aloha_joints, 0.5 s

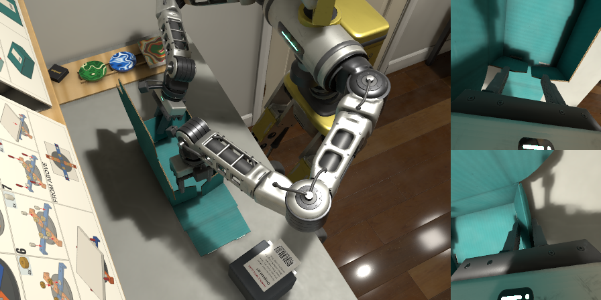R joints 71 40 -90 118 46 -79 80, 444 -112 52, 44 4 -90, 5 -100 -2, 24. L joints 81 37 -88 105 81 -87 -20, 428 126 87, 3 -1 -100, -100 -4 -3, 66. Torso joints 390. Base. Camera 604 643 1037, -25 -50 -83, -90 43 2
[1.418, 0.651, -1.544, 1.831, 1.413, -1.518, -0.350, 0.60, 1.242, 0.694, -1.577, 2.054, 0.798, -1.381, 1.390, 0.22, 0.390, 0.000, 0.000, 0.000]

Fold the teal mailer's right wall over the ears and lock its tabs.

[1.394, 0.642, -1.563, 1.802, 1.409, -1.505, -0.364, 0.62, 1.214, 0.692, -1.597, 2.018, 0.764, -1.357, 1.377, 0.07, 0.389, 0.000, 0.000, 0.000]
